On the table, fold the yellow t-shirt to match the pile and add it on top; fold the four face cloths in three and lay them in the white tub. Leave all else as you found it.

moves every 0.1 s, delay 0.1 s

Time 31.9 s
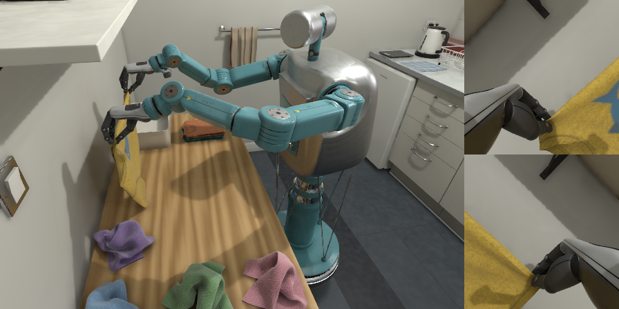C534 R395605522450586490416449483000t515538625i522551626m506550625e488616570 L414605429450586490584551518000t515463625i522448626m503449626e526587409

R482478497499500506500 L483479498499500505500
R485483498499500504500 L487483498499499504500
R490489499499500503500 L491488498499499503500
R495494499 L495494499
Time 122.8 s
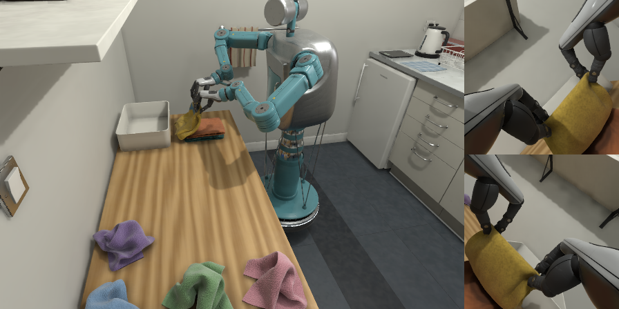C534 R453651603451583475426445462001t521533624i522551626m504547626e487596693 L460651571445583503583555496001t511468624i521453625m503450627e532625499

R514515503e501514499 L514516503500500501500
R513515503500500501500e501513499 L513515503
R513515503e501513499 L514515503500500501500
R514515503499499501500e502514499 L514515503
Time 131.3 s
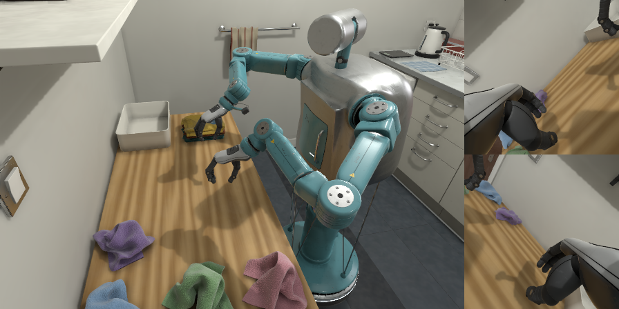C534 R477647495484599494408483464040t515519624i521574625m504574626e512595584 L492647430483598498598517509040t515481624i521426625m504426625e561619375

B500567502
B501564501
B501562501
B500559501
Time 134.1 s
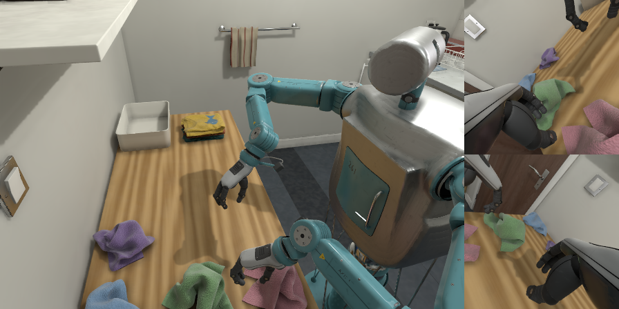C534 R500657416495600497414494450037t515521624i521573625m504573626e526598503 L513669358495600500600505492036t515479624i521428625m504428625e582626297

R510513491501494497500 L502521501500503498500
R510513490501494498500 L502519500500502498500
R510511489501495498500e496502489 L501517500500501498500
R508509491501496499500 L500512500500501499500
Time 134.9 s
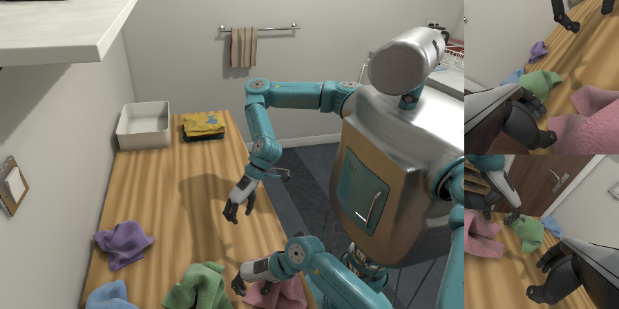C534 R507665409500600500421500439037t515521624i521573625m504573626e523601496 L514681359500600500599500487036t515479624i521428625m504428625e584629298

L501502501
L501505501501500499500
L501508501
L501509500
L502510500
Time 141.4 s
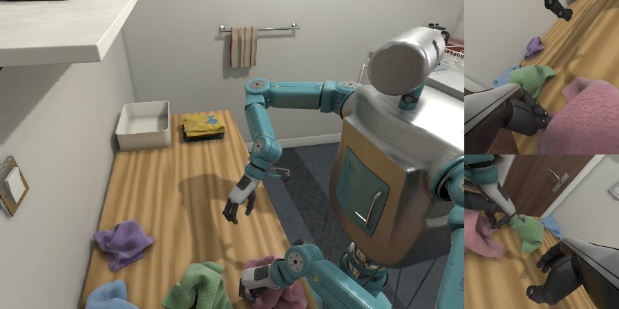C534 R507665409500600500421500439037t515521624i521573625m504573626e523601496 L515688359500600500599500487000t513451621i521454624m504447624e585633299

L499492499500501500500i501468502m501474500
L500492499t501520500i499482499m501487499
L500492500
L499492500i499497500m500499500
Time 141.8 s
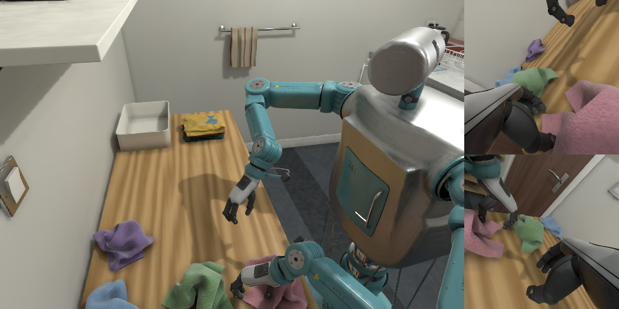C534 R507665409500600500421500439037t515521624i521573625m504573626e523601496 L515685359500600500599500486054t515487624i522419626m504417625e585631298

L498492500
L499492500
L499492500
L498492499
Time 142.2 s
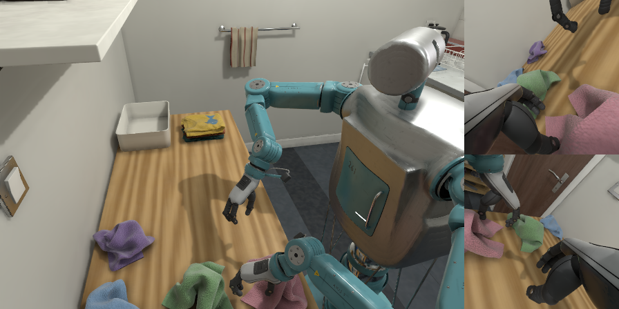C534 R507665409500600500421500439037t515521624i521573625m504573626e523601496 L514682359500600500599500486057t515489624i521417626m504417625e584630298

L498493499
L498493500
L498494500
L498496500
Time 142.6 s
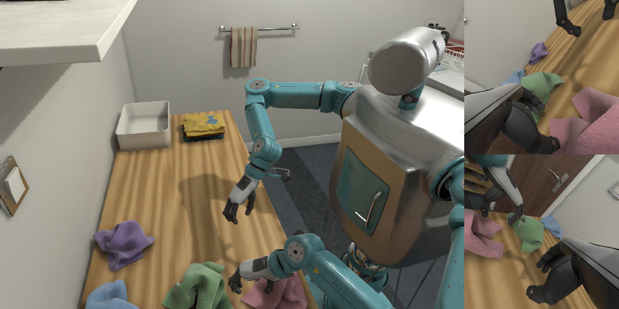C534 R507665409500600500421500439037t515521624i521573625m504573626e523601496 L513678359500600500599500486057t515489624i521417626m504417625e584629298

L499498500
hold
hold
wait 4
L503502499500503500500t500495500i500505500m500505500
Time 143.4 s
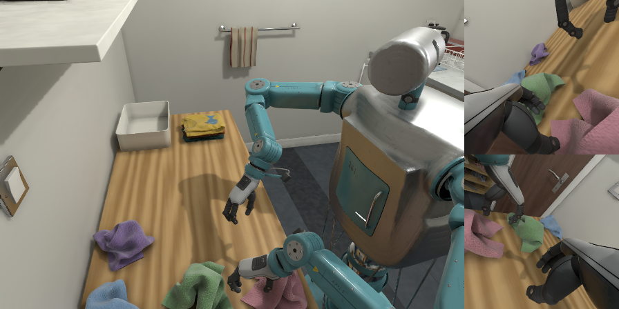C534 R507665409500600500421500439037t515521624i521573625m504573626e523601496 L513678359500600500599500486057t515489624i521417626m504417625e583628298

L506504498500506500500t501489500i500506500m500503500
L508507497500509500500t500497500i500501500
L509508497500512500500t500496500i500504500m500502500
L508509496500513500500t499502500i500500499
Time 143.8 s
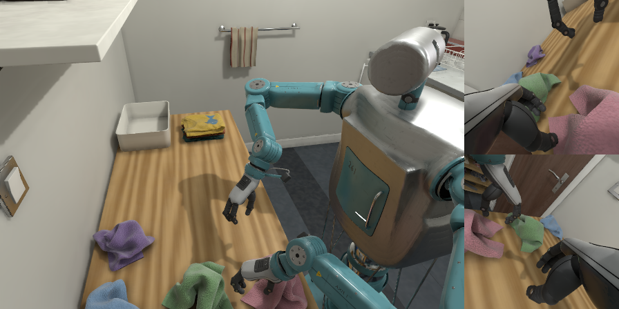C534 R507665409500600500421500439037t515521624i521573625m504573626e523601496 L515679358500600500598500478046t516482624i521422626m504420625e585628296

L506509497500512501500
L503509498500508500500t500502500i500499500
L501509500
L500509500500501500500
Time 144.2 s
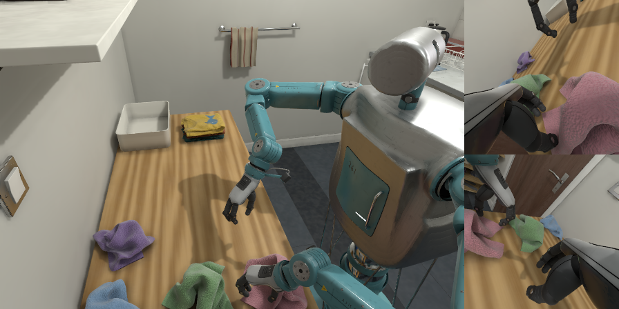C534 R507665409500600500421500439037t515521624i521573625m504573626e523601496 L518683357500600500593500463047t515484624i521422625m504422625e589627293

L500509500
L501507500
L500505500
hold
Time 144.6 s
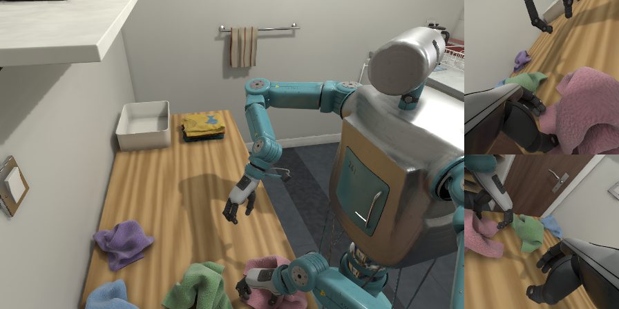C534 R507665409500600500421500439037t515521624i521573625m504573626e523601496 L518687357500600500592500462048t515485624i521422625m504422625e589628294

L500501500
L500501500
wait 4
L500502500
L500503500
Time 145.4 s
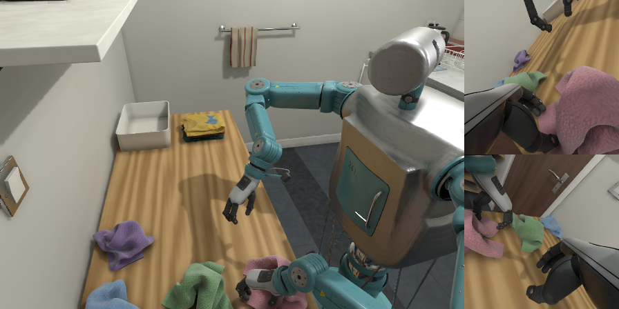C534 R507665409500600500421500439037t515521624i521573625m504573626e523601496 L518687357500600500592500462048t515485624i521422625m504422625e589628294

hold
L500502500
L500503500t500499500
hold
L500503500
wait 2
Lt500495500i500505500m500505500
hold
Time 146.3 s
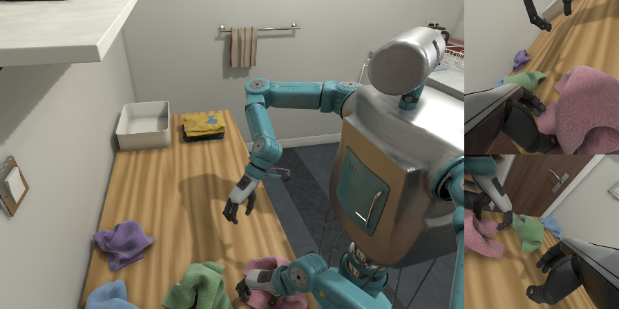C534 R507665409500600500421500439037t515521624i521573625m504573626e523601496 L518688357500600500592500462048t515485624i521422625m504422625e589628294

Li500505500m500505500
Lt500495500i500505500m500505500
L500504499i500505500m500505500
Lt500495500i500505500m500505500
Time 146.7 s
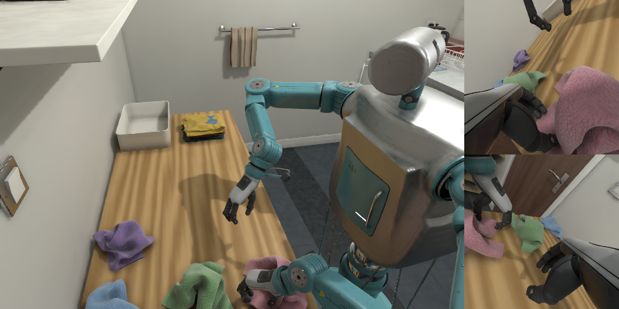C534 R507665409500600500421500439037t515521624i521573625m504573626e523601496 L518688357500600500592500462040t515484624i521429625m504429625e589628294

L500503499t500494500i500505500m500505500
Li500505500m500505500
Lt500494500i500505500m500505500
Lt500493500i500505500m500505500
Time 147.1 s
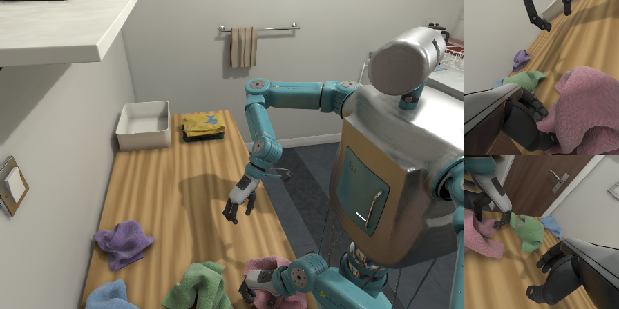C534 R507665409500600500421500439037t515521624i521573625m504573626e523601496 L518688357500600500592499462032t515482625i521435626m504435625e589628294

Lt500498500i500505500m500505500
L499503500i500506500m500505500
Li500506500m500505500
Li500506500m500505500
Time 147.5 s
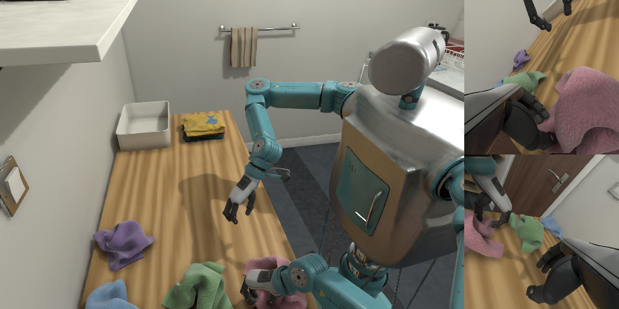C534 R507665409500600500421500439037t515521624i521573625m504573626e523601496 L518688357500600500592500462025t514482625i521442626m504441625e589628294

Li500506500m500505500
Li500507500m500505500
Li500507499m500505500
Lm500506500
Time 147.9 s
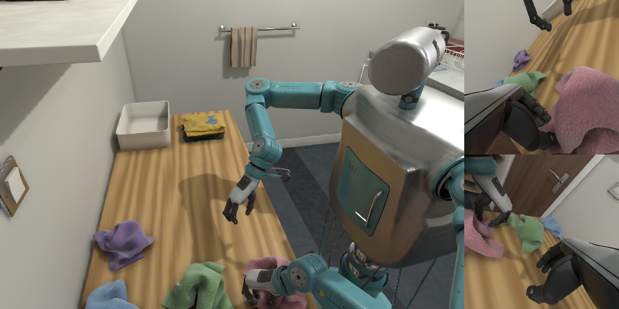C534 R507665409500600500421500439037t515521624i521573625m504573626e523601496 L518688357500600500592500462019t514482625i521448626m504447626e589628295

Lt501494500i500502500m500503500
Lt502479496i499510496m500504497
Lt504463489i497520490m501509494
Lt505455481i496525485m501513492
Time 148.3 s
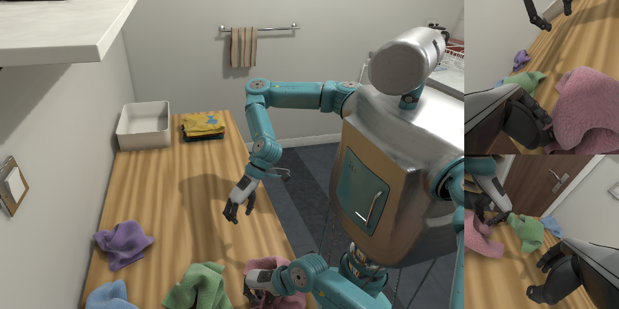C534 R507665409500600500421500439037t515521624i521573625m504573626e523601496 L518688357500600500592500462003t515473624i521456623m504453624e589628294

L501503500i496522486
Li496523486m501510495
Lt505462482
L500503500t505461482
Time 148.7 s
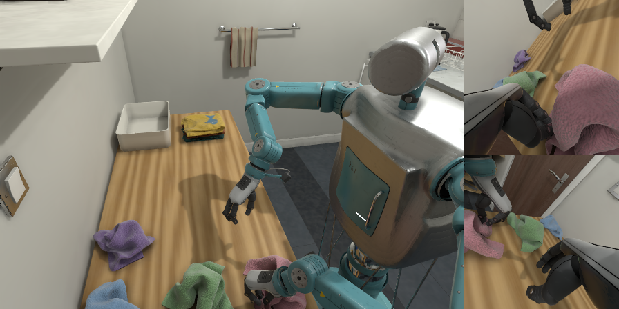C534 R507665409500600500421500439037t515521624i521573625m504573626e523601496 L518688357500600500592500462000t515470623i521455624m505457623e589629294

hold
Lt505461481
L500504500t505461481
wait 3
L501503499
hold
hold
L501504500
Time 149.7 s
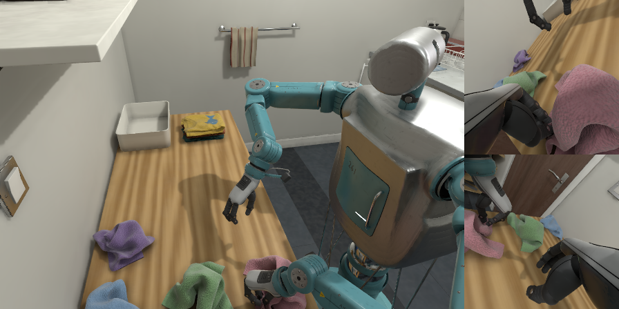C534 R507665409500600500421500439037t515521624i521573625m504573626e523601496 L518688357500600500592500462000t515469623i521455624m504457623e589629294

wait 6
R499500502t500494500i500506500m500506500 L500500500
R499499503t500490500i500510500m500510500 L500497500
R499498505 L500491501
R498496507500499500500 L499485501t505461481
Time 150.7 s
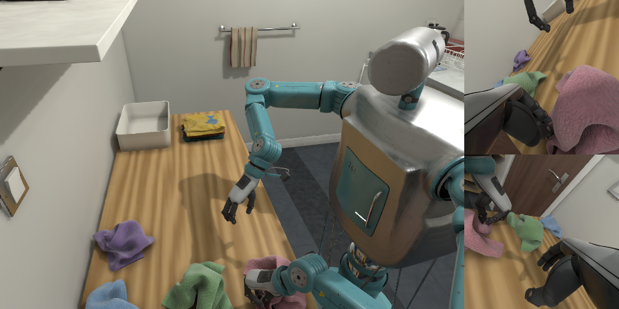C534 R506664410500600500421500439051t515514624i521580625m504580626e524601497 L518687357500600500592500462000t515469623i521455624m504457623e589629294

R498496509 L499481502
R498496509 L499479503
R497495510498500499500 L498478502500499501500
R497494511496500498500 L498476503501498503500
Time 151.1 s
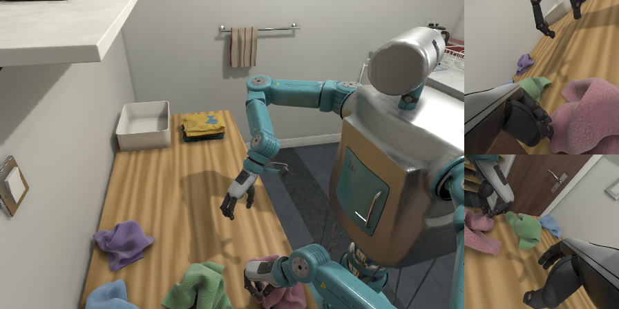C534 R506662414500600500421500438056t515511624i521582625m504582626e525599501 L517679358500600500592500462000t515469623i521455624m504457623e588626294

R496494513494501498500 L498473504502498504500
R495494514493501498500 L497470505502498505500
R494494515493500497500 L496468505502498505500t505461481
R494493516493500497500 L495466506502498505500e494489499
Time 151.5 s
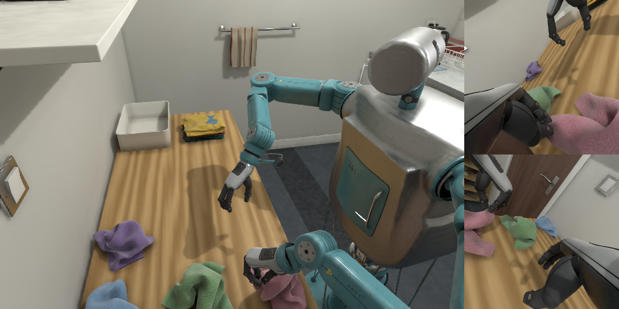C534 R504660419503600491421497439056t515511624i521582625m504582626e529599509 L516667360493600502593507465000t515469623i521455624m504457623e587623293

R493492516493500498500 L495465507502498505500e492488499
R493492516493500498500 L495464507502497506500e491490502
R492493515493501497500 L494464507502497506500e491491502
R493493514493501497500 L494463507502498505500
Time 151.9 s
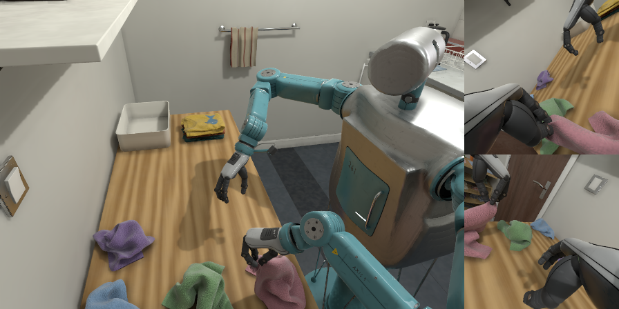C534 R501656426507598480420493440056t515511624i521583625m504582626e535598519 L513652363485599505594516469000t515468623i521454624m504457623e585619292

R494494513493501497500 L494464508501498505500
R494494513493502497500 L494465508501497506500
R494495513493502497500 L494466508501496507500
R494495512493502497500 L493465508502496507500
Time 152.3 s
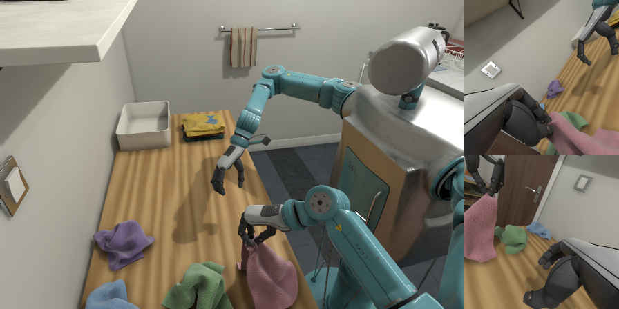C534 R499653431510595470419491443056t515511624i521583625m504582626e541597525 L510636366476597506593525473000t515468623i521454624m504457623e580615294

R494495512493503497500 L492465508502496506500
R493495512493503497500 L492464509501497506500
R493495511493503497500 L492464509501497507500e484484509
R494495511493503497500 L491464509501496507500
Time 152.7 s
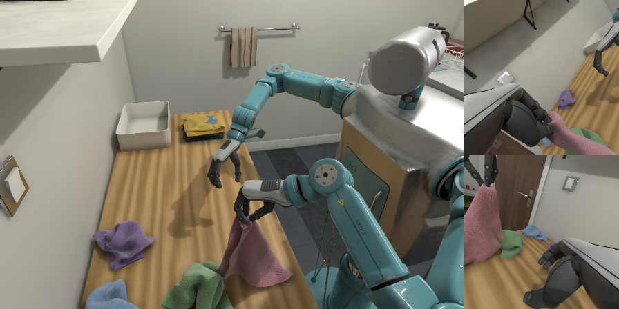C534 R496651436513591460416488447056t515511624i521583625m504582626e546597529 L507621370467594507592534479000t515468623i521454624m504457623e573611297

R494495511493502497500 L490464509501496507500
R494495510493502497500e507496506 L490463510502496507500
R493496510493503497500 L490463511502496507500
R493496509493503497500 L490464510501496506500
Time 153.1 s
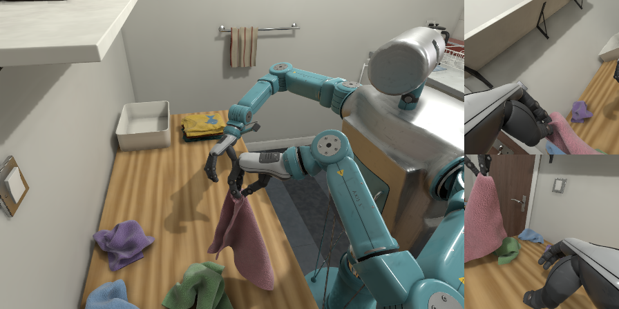C534 R493649440515585450414487451056t515511624i521583625m504582626e549597532 L502605374457590507589544485000t515468623i521454624m504457623e566604302

R495497508494502498500 L492471508501497505500
R497498505496501499500 L494480506501499504500
R498499502 L497490502
L499497500500500501500
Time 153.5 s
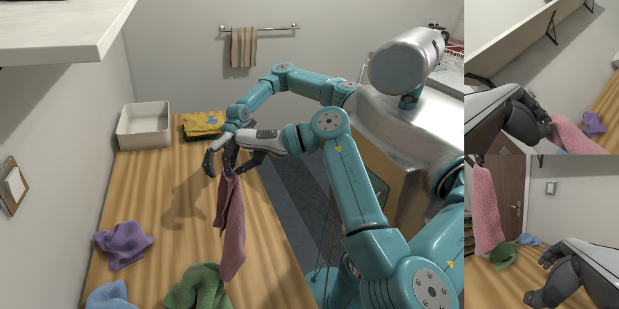C534 R491647442516581443412486455056t515511624i521583625m504582626e551597534 L499593377451587507586550489000t515468623i521454624m504457623e561598308

L500500500
hold
hold
hold
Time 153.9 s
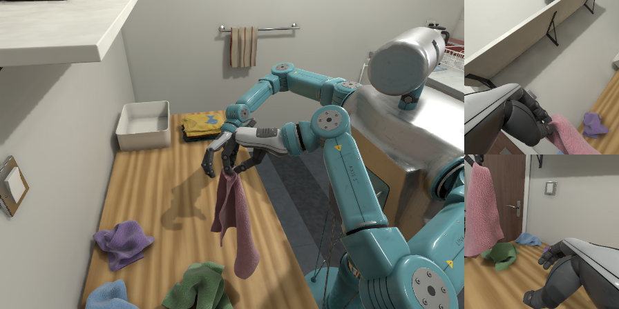C534 R491647442516581443412486455056t515511624i521583625m504582626e551597534 L499593377450587506586550489000t515468623i521454624m504457623e560598308

B500499500
B500494500
B501485500
B501473500
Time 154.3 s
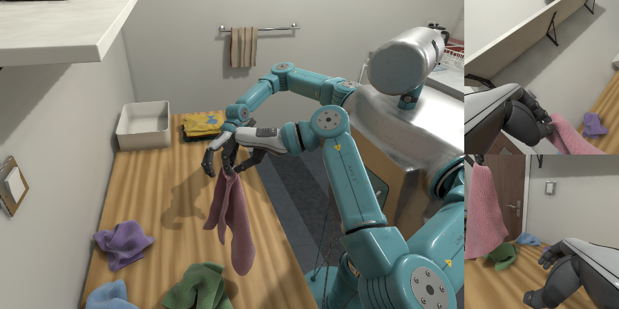C534 R491647444516581443412486455056t515511624i521583625m504582626e551597535 L498593378450587507586550489000t515468623i521454624m504457623e560598309

B501463500
B502454500
B502447500
B502441500
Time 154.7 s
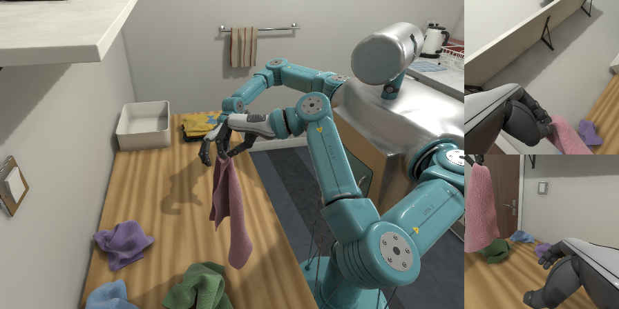C534 R487647461516581443412486455056t515511624i521583625m504582626e547597550 L494593395450587507586550489000t515468623i521454624m504457623e556598324

B503437500
B503435500
B503436500
B502438501
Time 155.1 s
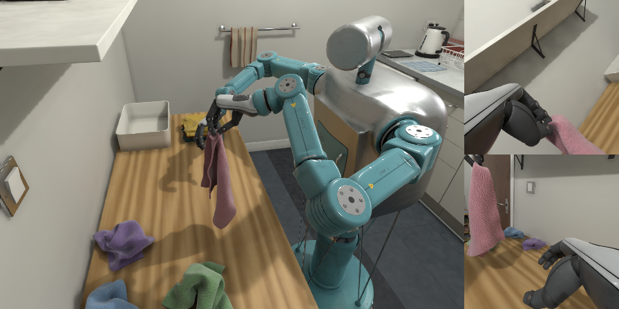C534 R479647489516581443412486455056t515511624i521583625m504582626e540597577 L487593423450587507586550489000t515468623i521454624m504457623e549598350

B502441501
B502446500
B502454500
B502463500
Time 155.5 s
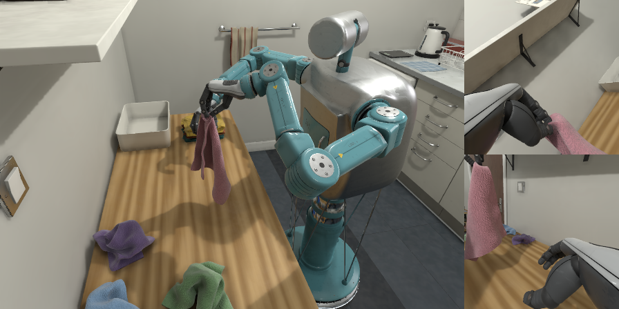C534 R473647513516581443412486455056t515511624i521583625m504582626e534597602 L480593448450587506586550489000t515468623i521454624m504457623e543598376

B501472500
B500483500
B500493500
hold
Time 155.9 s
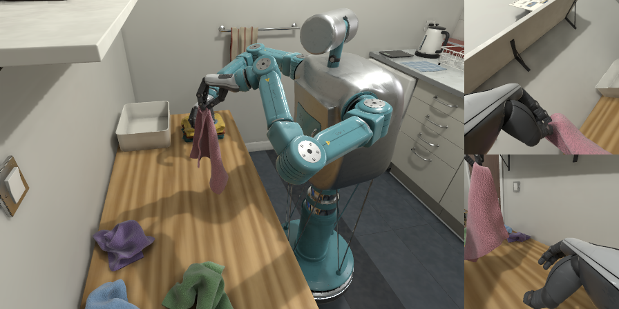C534 R470647524516581443412486455056t515511624i521583625m504582626e530597615 L478593459450587506586550489000t515468623i521454624m504457623e540598389

hold
hold
hold
hold
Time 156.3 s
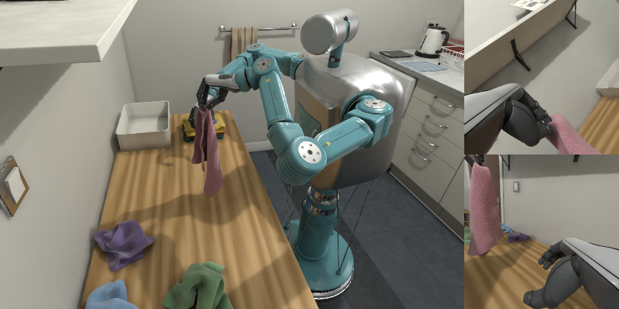C534 R470647523516581443412486455056t515511624i521583625m504582626e530597615 L478593458450587506586550489000t515468623i521454624m504457623e540598389

hold
hold
hold
hold
